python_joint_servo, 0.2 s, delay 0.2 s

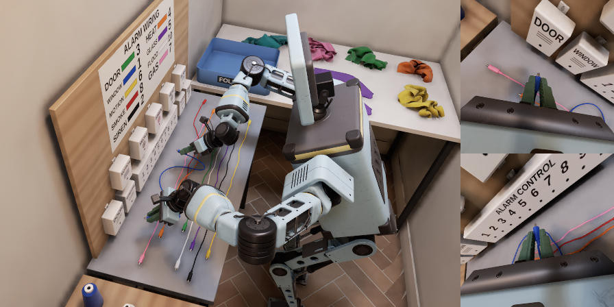R joints 133 10 -112 104 -136 75 -48, 592 16 903, 78 4 -62, -22 -91 -34, 11. L joints -25 120 43 114 55 -49 91, 598 357 903, 66 7 -75, 29 -94 17, 11. Torso joints 350. Base. Camera 249 1095 1975, 10 -72 -69, -97 -22 9
right.servo_j([2.328, 0.168, -1.949, 1.812, -2.381, 1.307, -0.842])
right.gripper.move(0.011)
left.servo_j([-0.437, 2.099, 0.756, 1.996, 0.963, -0.860, 1.586])
left.gripper.move(0.011)
torso.move(0.350)
base.move(0.000, 0.000, 0.000)

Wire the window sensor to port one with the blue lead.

right.servo_j([2.257, 0.041, -1.913, 1.605, -2.446, 1.078, -0.914])
right.gripper.move(0.000)
left.servo_j([-0.453, 2.131, 0.730, 1.865, 1.177, -0.585, 1.223])
left.gripper.move(0.000)
torso.move(0.352)
